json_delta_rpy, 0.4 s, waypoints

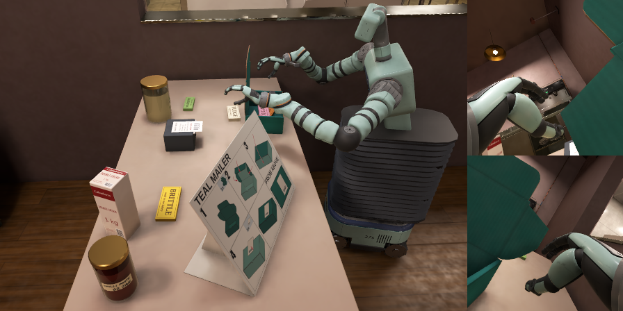R 645 -102 151, 56 37 -74, 80 1 60, 54, tips 13 6 105, 18 72 106, 4 73 105. L 721 340 223, 88 -12 -46, -47 -27 -84, 54, tips 12 -6 105, 18 -72 105, 3 -73 106. Base. Camera 457 1556 851, 17 -79 -59, -98 -20 -1

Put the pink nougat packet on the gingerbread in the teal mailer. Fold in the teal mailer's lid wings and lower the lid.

{"right": {"position": {"x": 53.9, "y": -12.1, "z": 53.8}, "rotation": {"roll": 4.9, "pitch": -15.2, "yaw": -8.1}, "thumb": {"thumb_x": 0.0, "thumb_y": -1.3, "thumb_z": -0.1}, "index": {"index_x": 0.0, "index_y": -0.1, "index_z": 0.0}, "middle": {"middle_x": 0.4, "middle_y": 0.8, "middle_z": 0.3}}, "left": {"position": {"x": 0.4, "y": 0.3, "z": -0.3}, "grip": 0.68, "thumb": {"thumb_x": -0.1, "thumb_y": 0.3, "thumb_z": 0.0}, "index": {"index_x": 0.0, "index_y": -0.2, "index_z": 0.0}, "middle": {"middle_x": -0.1, "middle_y": 0.4, "middle_z": 0.0}}, "base": {"forward": -0.1, "left": -0.1, "turn_left": 0.0}}
